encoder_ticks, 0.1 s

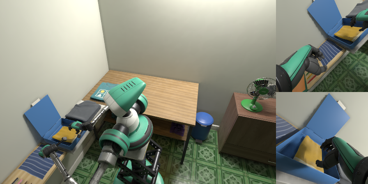R joints 72 17 -86 102 -1 -87 87, 557 55 96, 48 -2 -88, 87 -3 48, 46, tips 15 16 124, 21 77 125, 4 77 125, -13 78 121, -28 80 109. L joints -18 81 43 121 84 -67 11, 464 356 230, 8 -3 -100, -96 26 -8, 26, tips 15 -26 125, 21 -68 125, 4 -67 125, -13 -68 122, -28 -70 109. Torso joints 229. Base. Camera -322 727 1238, 28 -74 -61, -94 -33 -3
2872,2238,1066,3209,2040,1055,3040,46,15,16,124,21,77,125,4,77,125,-13,78,121,-28,80,109,1841,2971,2537,3423,3004,1286,2174,26,15,-26,125,21,-68,125,4,-67,125,-13,-68,122,-28,-70,109,229,0,0,2048

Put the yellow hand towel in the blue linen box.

2875,2241,1074,3227,2047,1040,3033,46,15,16,124,21,78,125,4,77,125,-13,78,121,-28,80,109,1841,2972,2536,3423,3004,1286,2174,26,15,-26,125,21,-68,125,4,-67,125,-13,-68,122,-28,-70,109,229,0,0,2048
